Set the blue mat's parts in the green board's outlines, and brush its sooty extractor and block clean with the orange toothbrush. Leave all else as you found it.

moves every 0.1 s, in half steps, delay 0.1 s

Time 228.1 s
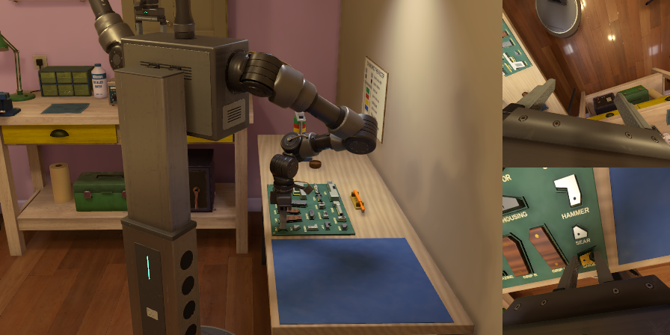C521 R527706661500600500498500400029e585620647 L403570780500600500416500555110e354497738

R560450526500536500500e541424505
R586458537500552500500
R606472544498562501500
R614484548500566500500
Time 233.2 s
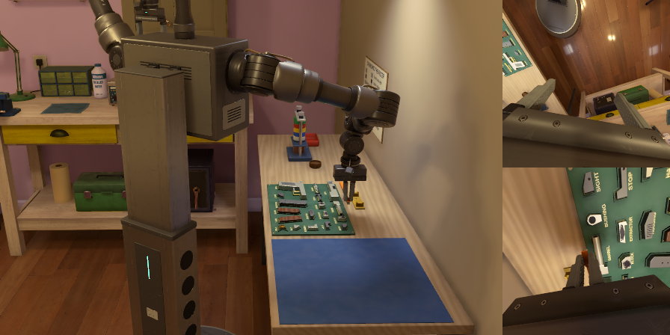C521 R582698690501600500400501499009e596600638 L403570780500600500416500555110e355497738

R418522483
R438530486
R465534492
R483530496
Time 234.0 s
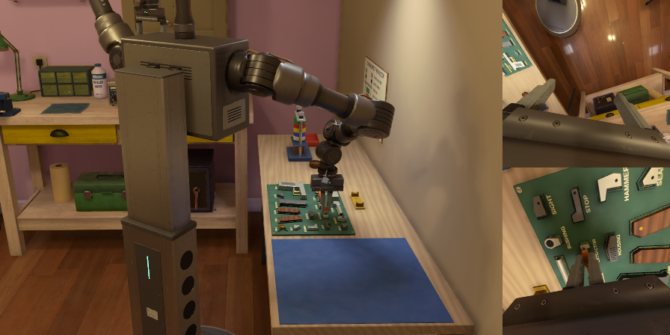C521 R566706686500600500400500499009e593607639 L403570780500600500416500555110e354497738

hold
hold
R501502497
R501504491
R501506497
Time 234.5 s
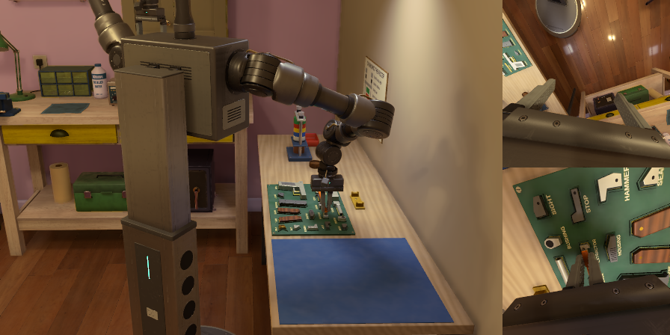C521 R566706686500600500400500499009e593607639 L403570780500600500416500555110e354497738

R500506517
R501506513
R501504480
R502504471
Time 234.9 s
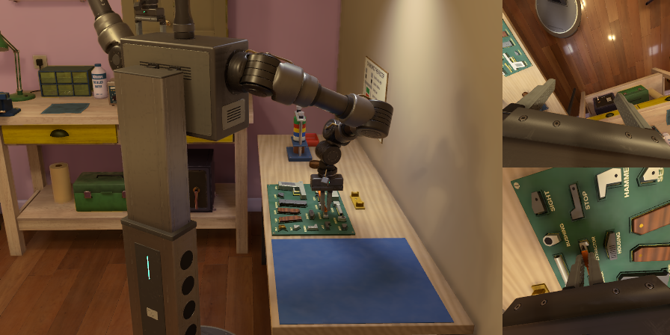C521 R566706686500600500400500499009e593608640 L403570780500600500416500555110e354498738

R500504506
R499504520
R499504492
R500504478
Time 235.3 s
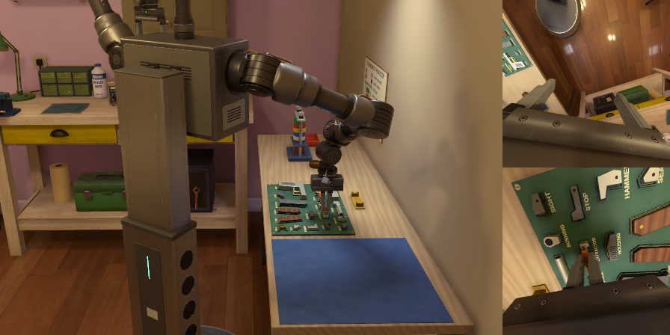C521 R566706686500600500400500499009e593608639 L403570780500600500416500555110e354497737

R501504508
R501504519
R502504488
R499504477
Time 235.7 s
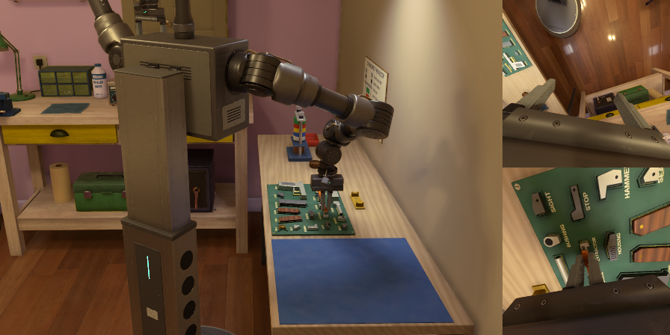C521 R566706686500600500400500499009e593608639 L403570780500600500416500555110e354497737

R501504508
R499504520
R501504491
R499504477
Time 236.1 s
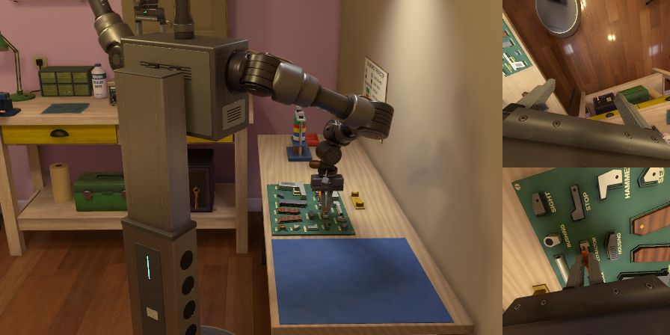C521 R566706686500600500400500499009e593608639 L403570780500600500416500555110e354497737

R501504508
R500504522
R501504491
R499504477
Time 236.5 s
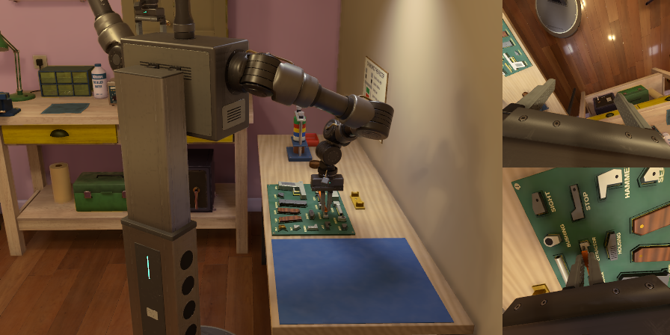C521 R566706686500600500400500499009e593608639 L403570780500600500416500555110e354497737

R500504506
R499504520
R500504489
R501504476
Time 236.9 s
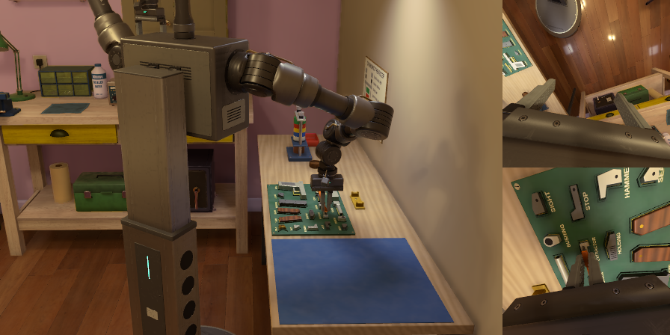C521 R566706686500600500400500499009e593609639 L403570780500600500416500555110e354497737

R500504506
hold
R501504491
R502504478
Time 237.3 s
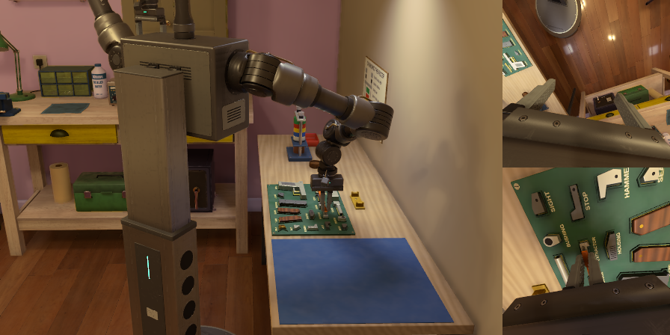C521 R566706686500600500400500499009e593609639 L403570780500600500416500555110e354497737

R500504506
R501504519
R500504489
R502504478
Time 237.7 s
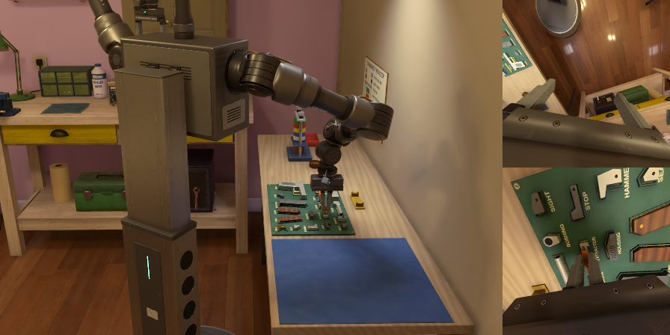C521 R566706685500600500400500499009e593609639 L403570780500600500416500555110e354497737

R500504506
hold
R500502489
R502504478
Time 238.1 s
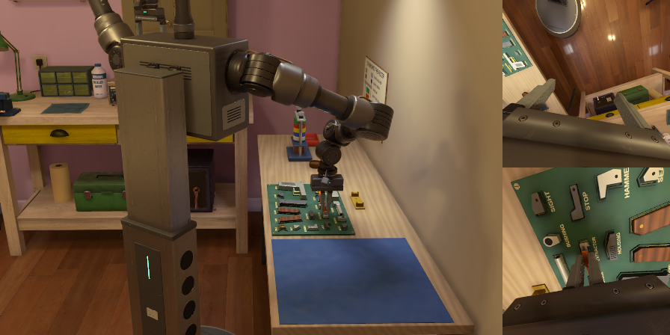C521 R566706686500600500400500499009e593609639 L403570780500600500416500555110e354497737

R501504508
R501504519
R500504489
R500502478
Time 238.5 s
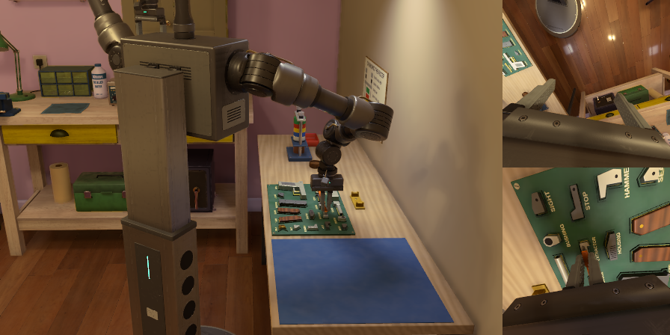C521 R566706686500600500400500499009e593609639 L403570780500600500416500555110e354497737

R501502508
R500504522
R500504489
R499504477
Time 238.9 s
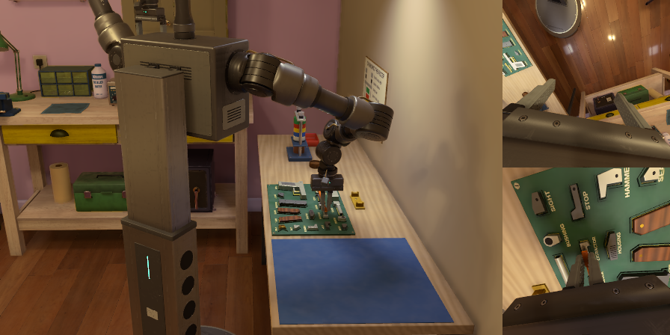C521 R566706686500600500400500499009e592609639 L403570780500600500416500555110e354497737

R501504508
R502502521
R501504491
hold
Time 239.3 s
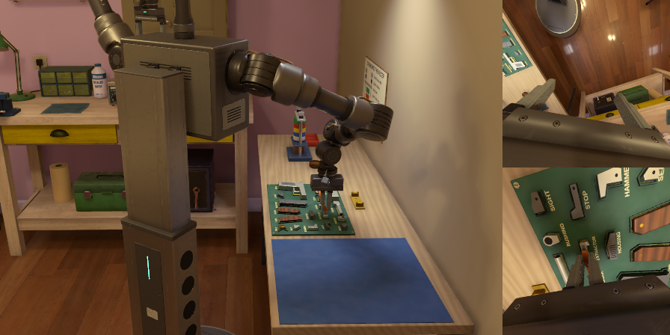C521 R566706685500600500400500499009e592609639 L403570780500600500416500555110e354497737

R500504506
R501502519
R501504491
hold
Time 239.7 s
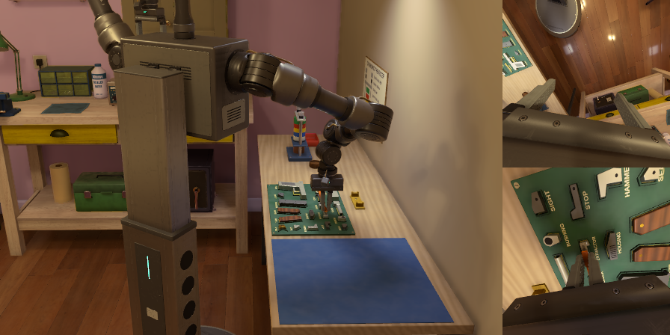C521 R566706685500600500400500499009e592610639 L403570780500600500416500555110e354497737

R500504506
R499504520
R501504491
R500504478
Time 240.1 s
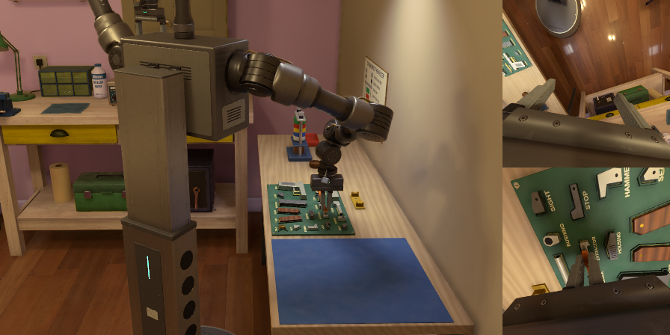C521 R566706685500600500400500499009e592610639 L403570780500600500416500555110e354497737

R501504508
R499504520
R500504489
R501504476
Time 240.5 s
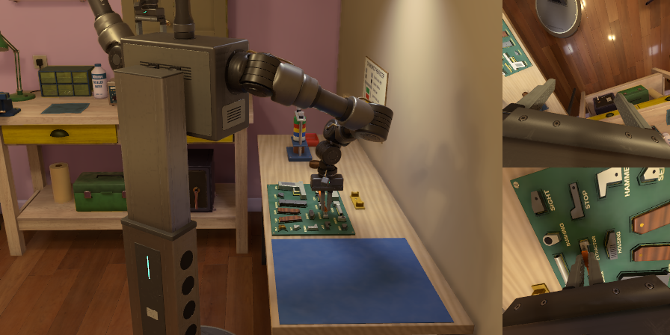C521 R566706687500600500400500499009e592610639 L403570780500600500416500555110e354497737

R500504506
R501504519
R501504491
hold
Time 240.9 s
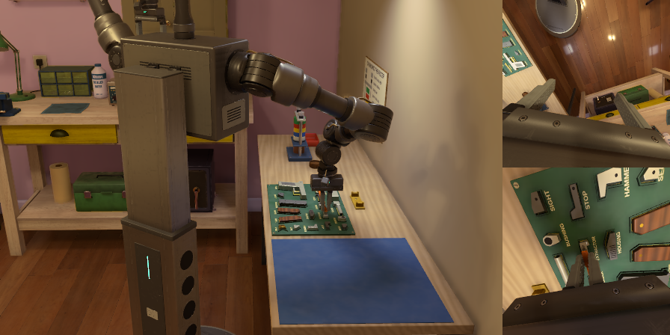C521 R566706685500600500400500499009e592610638 L403570780500600500416500555110e354497737

R501504508
R499502520
R501502491
R501502476
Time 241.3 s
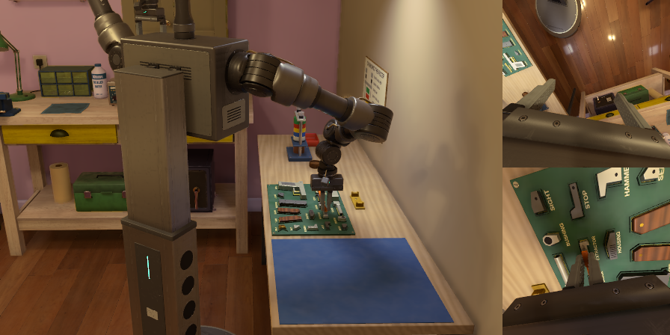C521 R566706685500600500400500499009e592610638 L403570780500600500416500555110e354497737

R501502508
R500504537
R501504534
hold
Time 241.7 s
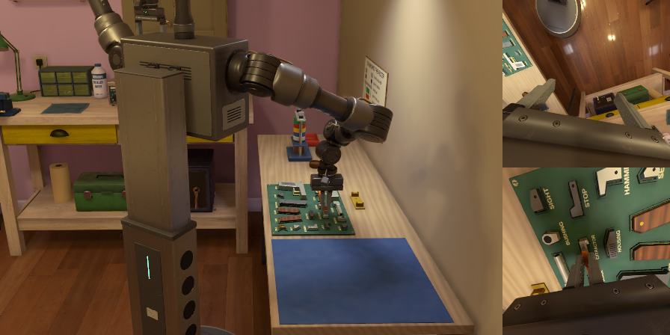C521 R566706689500600500400500499009e591611641 L403569780500600500416500555110e354497737

hold
R501504502
R500504496
R502502471
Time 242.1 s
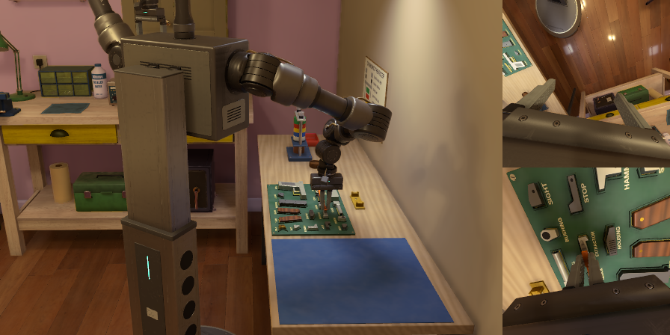C521 R566706690500600500400500499009e591611641 L403570780500600500416500555110e354497738

R501504452
R501504480
R500504522
R501502513500500500500
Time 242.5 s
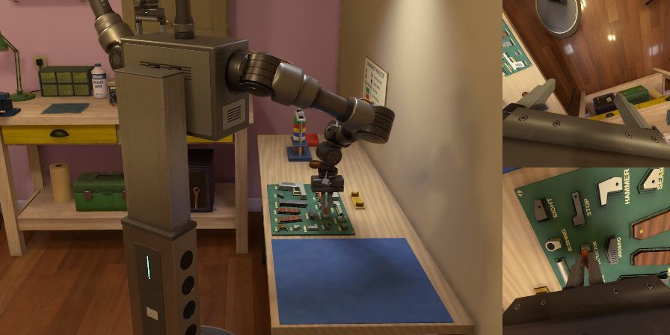C521 R566706686500600500400500499009e592611638 L403569779500600500416500555110e355497738

R501502480
R502504488
R502504521
R501504508
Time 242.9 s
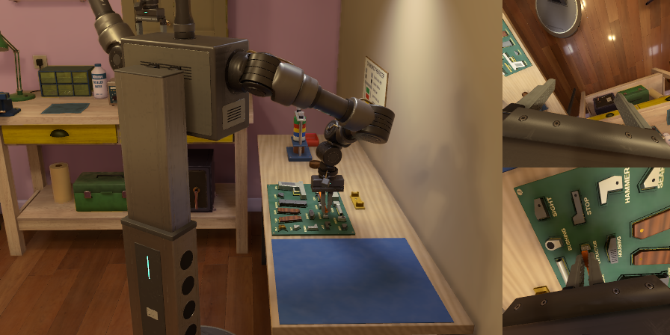C521 R566706687500600500400500499009e592611638 L403570780500600500416500555110e355497738

R500502478
R500502489
R501502523
R500502511
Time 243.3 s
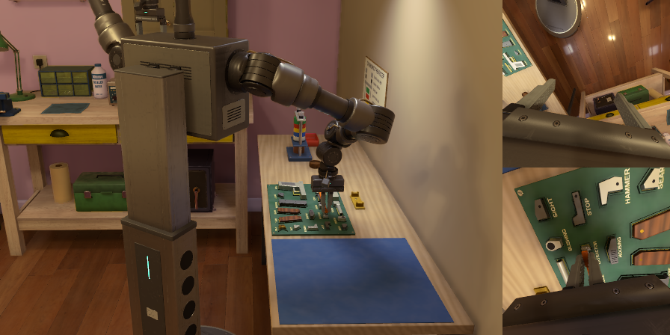C521 R566706687500600500400500499009e592611638 L403570780500600500416500555110e355497738

R500504478
R500504489
R500502522
R500502511
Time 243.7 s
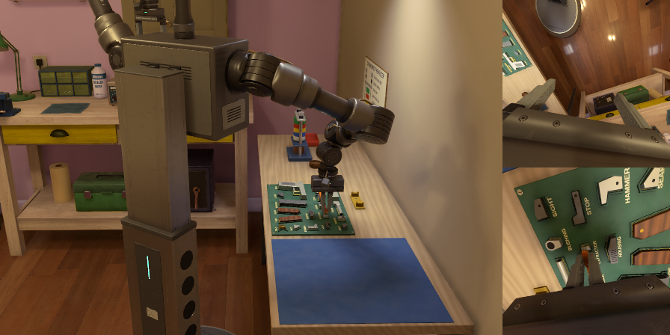C521 R566706688500600500400500499009e592611638 L403569779500600500416500555110e355497738

R500504478
R502504488
R500504522
R500502511
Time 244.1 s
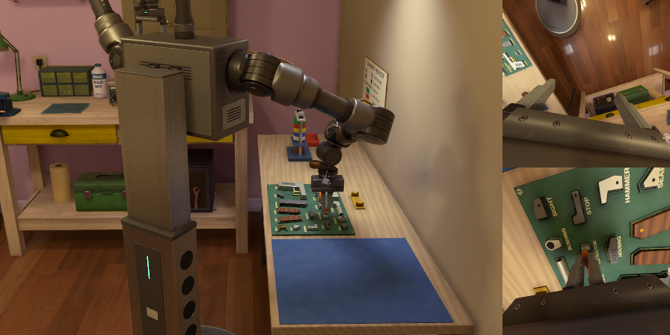C521 R566706688500600500400500499009e592611638 L403569779500600500416500555110e355497738

R500502478
R502504488
R500504522
R500504511
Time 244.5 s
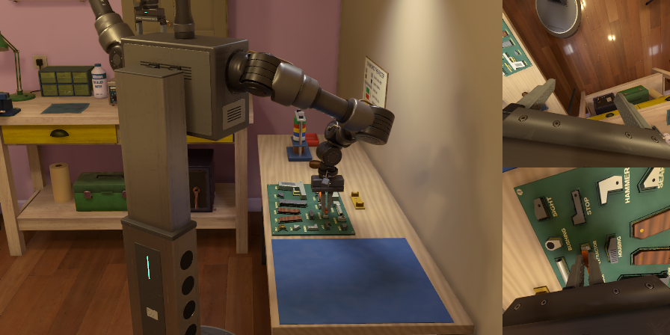C521 R566706687500600500400500499009e592612638 L403570780500600500416500555110e355497738

R500504478
R502504488
R502504521
R500504511
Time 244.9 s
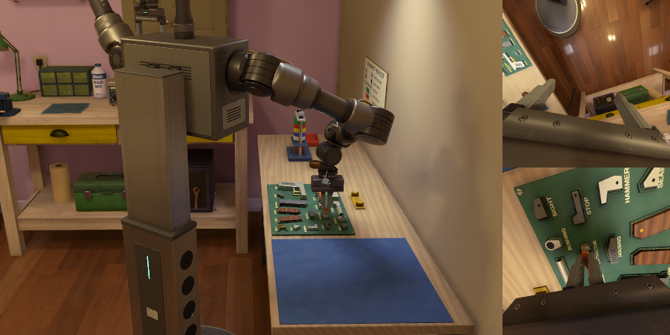C521 R566706687500600500400500499009e592612637 L403570780500600500416500555110e355497738

R500504478
R500504489
R503504523
R501502513
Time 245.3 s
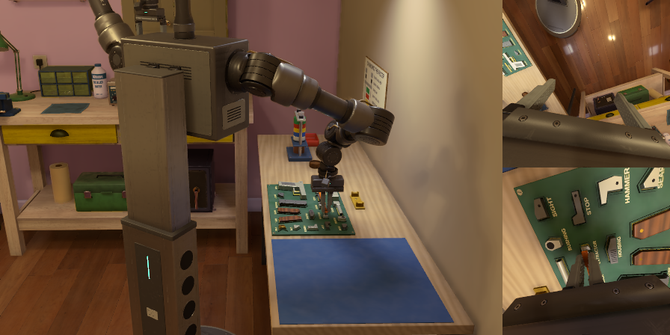C521 R566706687500600500400500499009e591612637 L403570780500600500416500555110e355497738

R500502478
R500502489
R501504523
R501502513
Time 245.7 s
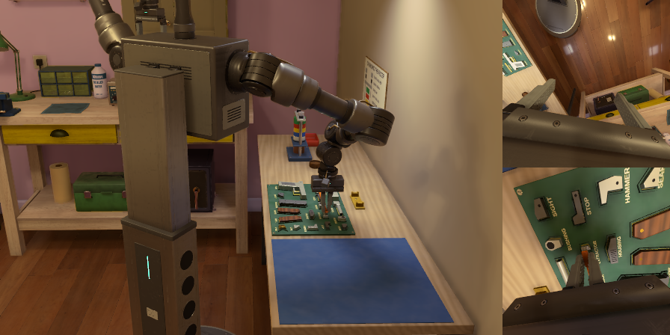C521 R566706687500600500400500499009e591612637 L403570780500600500416500555110e355497738

R500502478
R502504488
R500504522
R500504511
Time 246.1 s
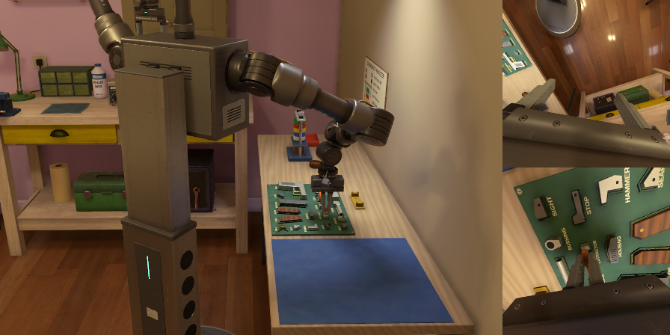C521 R566706687500600500400500499009e591612637 L403570780500600500416500555110e355497738

R500502478
R502504488
R500504522
R500504511
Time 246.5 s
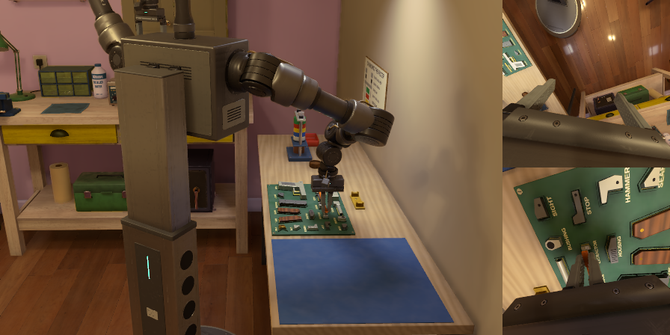C521 R566706687500600500400500499009e591612637 L403570780500600500416500555110e355497738

R500502478
R501502491
R501504523501500502500
R501504513
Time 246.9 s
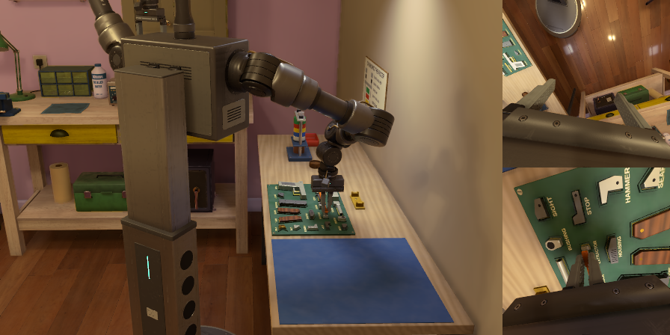C521 R566706688500600500400500499009e591613637 L403569780500600500416500555110e355497738

R500504478
R500504489
R500504522
R500504511
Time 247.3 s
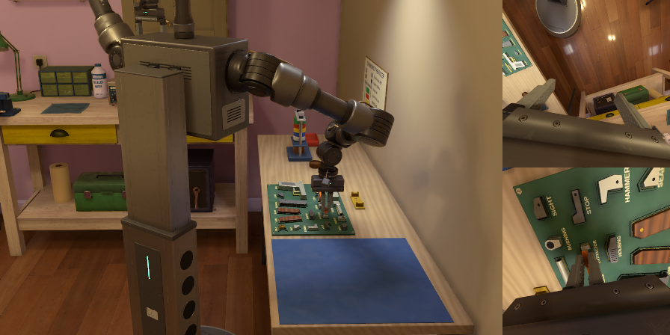C521 R566706687499600500400499499009e591613637 L403570780500600500416500555110e355497738

R500502478
R500504489
R500504522
R500502511
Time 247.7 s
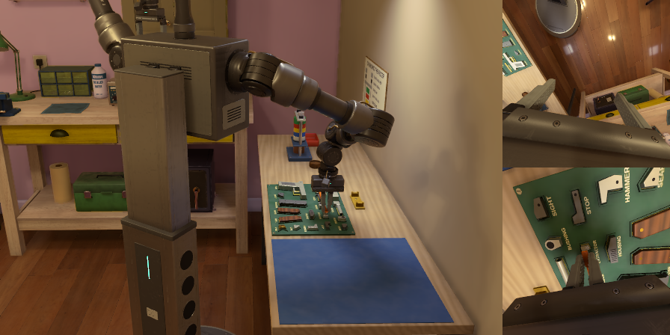C521 R566706687499600501400499499009e591613637 L403570780500600500416500555110e355497738

R500502478
R501504491
R501504523
R501504513
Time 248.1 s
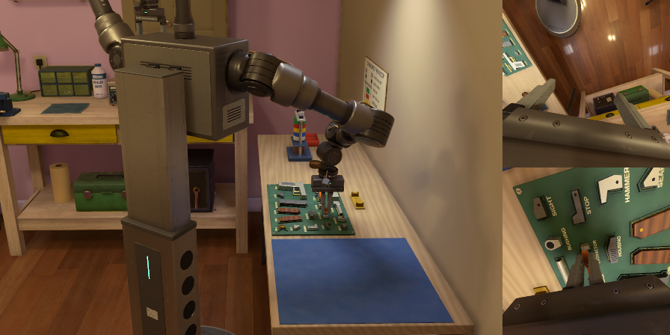C521 R566706688499600501400499499009e591613637 L403569779500600500416500555110e355497738

R500502478
R500504489
R500504522
R501504513
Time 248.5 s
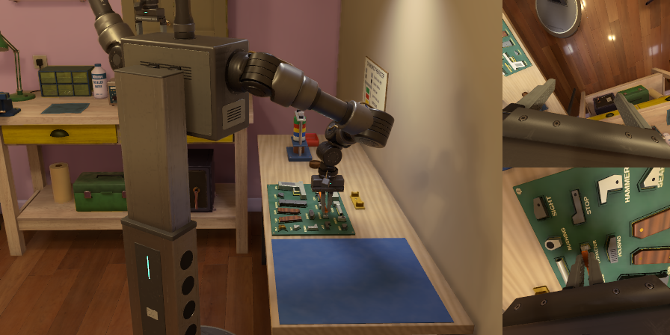C521 R566706687499600501400499499009e591613636 L403570780500600500416500555110e355497738

R501502480
R501504491
R500504522
R500504511
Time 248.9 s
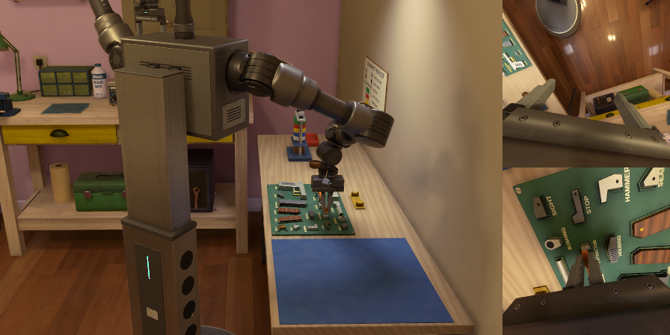C521 R566706687500600501400500499009e591613636 L403570780500600500416500555110e355497738

R500502478
R502502482
R501504513
R500504526
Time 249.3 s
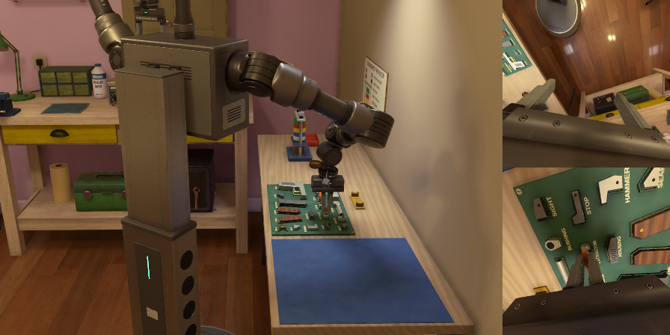C521 R566706686499600501400500499009e591613635 L403570780500600500416500555110e355497738

hold
hold
hold
hold
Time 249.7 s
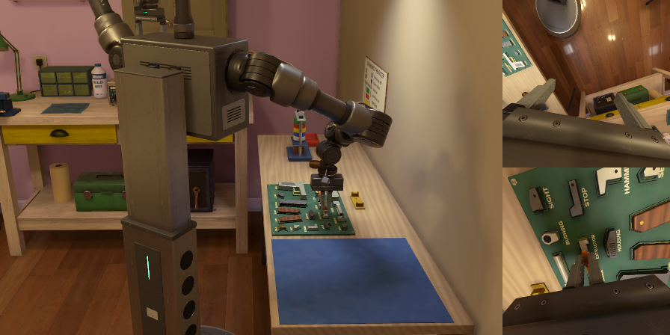C521 R566706688500600500400500499009e591614637 L403570780500600500416500555110e354497738

R502492510
R502482521
R502476533499498498500e503482535
R499482535e502478544
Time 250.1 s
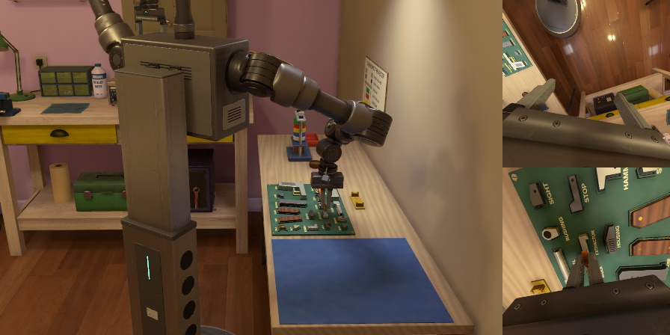C521 R566703691500600501400500499009e591613640 L403570780500600500416500555110e355498737

R500490526e501482534
hold
R501498502
hold
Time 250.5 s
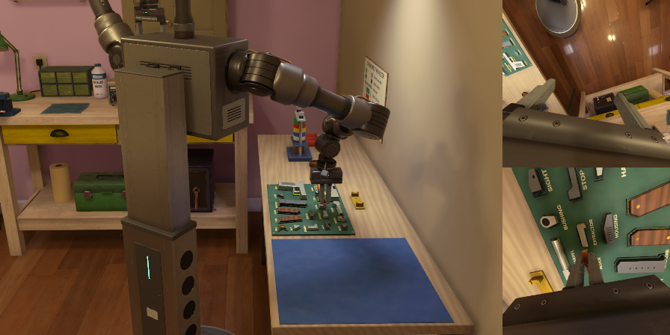C521 R566702695500600500400500498009e591610644 L403570780500600500416500555110e354497738

hold
hold
hold
R499496509
